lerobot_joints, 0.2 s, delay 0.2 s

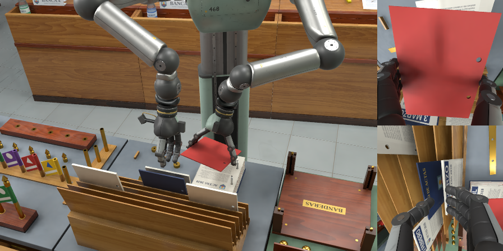R joints 107 37 -125 104 -62 -11 -3, 588 -253 267, 29 -11 -95, -88 36 -31, 22, tips 0 -20 145, 23 18 146, 0 19 146, -23 19 146. L joints 66 12 -91 96 -65 -33 43, 465 -102 169, 21 -29 -93, 52 84 -14, 126, tips 0 82 141, 23 -81 143, 0 -81 143, -23 -80 143. Torso joints 889. Base. Camera 1560 -166 1165, -78 -1 -62, 4 100 -6
{"right_j1.pos": 106.8, "right_j2.pos": 37.4, "right_j3.pos": -125.1, "right_j4.pos": 104.1, "right_j5.pos": -61.6, "right_j6.pos": -11.3, "right_j7.pos": -3.4, "right_grip.pos": 17, "right_thumb_x.pos": 0.0, "right_thumb_y.pos": -20.3, "right_thumb_z.pos": 144.8, "right_index_x.pos": 23.0, "right_index_y.pos": 18.5, "right_index_z.pos": 146.4, "right_middle_x.pos": 0.0, "right_middle_y.pos": 18.9, "right_middle_z.pos": 146.4, "right_ring_x.pos": -23.0, "right_ring_y.pos": 18.7, "right_ring_z.pos": 146.5, "left_j1.pos": 65.7, "left_j2.pos": 11.9, "left_j3.pos": -90.7, "left_j4.pos": 96.3, "left_j5.pos": -64.7, "left_j6.pos": -33.4, "left_j7.pos": 42.7, "left_grip.pos": 100, "left_thumb_x.pos": 0.0, "left_thumb_y.pos": 81.9, "left_thumb_z.pos": 141.0, "left_index_x.pos": 23.0, "left_index_y.pos": -80.7, "left_index_z.pos": 143.0, "left_middle_x.pos": 0.0, "left_middle_y.pos": -80.5, "left_middle_z.pos": 142.9, "left_ring_x.pos": -23.0, "left_ring_y.pos": -80.3, "left_ring_z.pos": 142.8, "t1.pos": 889.1, "forward.pos": 0.0, "left.pos": 0.0, "turn_left.pos": 0.0}

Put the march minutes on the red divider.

{"right_j1.pos": 100.3, "right_j2.pos": 37.9, "right_j3.pos": -123.2, "right_j4.pos": 102.6, "right_j5.pos": -59.9, "right_j6.pos": -16.8, "right_j7.pos": -6.1, "right_grip.pos": 17, "right_thumb_x.pos": 0.0, "right_thumb_y.pos": -20.2, "right_thumb_z.pos": 145.0, "right_index_x.pos": 23.0, "right_index_y.pos": 18.8, "right_index_z.pos": 146.5, "right_middle_x.pos": 0.0, "right_middle_y.pos": 19.0, "right_middle_z.pos": 146.3, "right_ring_x.pos": -23.0, "right_ring_y.pos": 19.1, "right_ring_z.pos": 146.6, "left_j1.pos": 69.4, "left_j2.pos": -1.8, "left_j3.pos": -96.9, "left_j4.pos": 72.0, "left_j5.pos": -75.5, "left_j6.pos": -16.3, "left_j7.pos": 50.0, "left_grip.pos": 100, "left_thumb_x.pos": 0.0, "left_thumb_y.pos": 62.1, "left_thumb_z.pos": 148.5, "left_index_x.pos": 23.0, "left_index_y.pos": -68.6, "left_index_z.pos": 148.0, "left_middle_x.pos": 0.0, "left_middle_y.pos": -70.4, "left_middle_z.pos": 146.9, "left_ring_x.pos": -23.0, "left_ring_y.pos": -70.2, "left_ring_z.pos": 146.8, "t1.pos": 888.7, "forward.pos": -0.1, "left.pos": 0.1, "turn_left.pos": 0.0}
